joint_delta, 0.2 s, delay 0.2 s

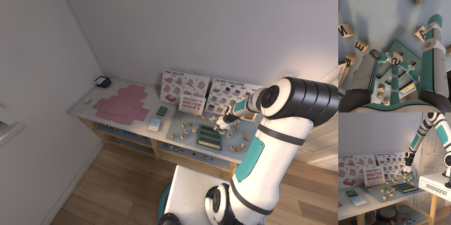R joints 4 31 117 2 24 -168, 557 -29 66, 14 0 -99, -95 30 -13, 24, tips 0 -20 147, 100 -33 140, 13 18 147, -10 14 145, -97 -32 141. Torso joints 688. Base. Camera 15 209 828, 59 19 -78, 30 -95 0

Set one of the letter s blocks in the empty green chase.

R492506499465497548486t500505498i503499497m497494498r501499499l501501501 B500500500
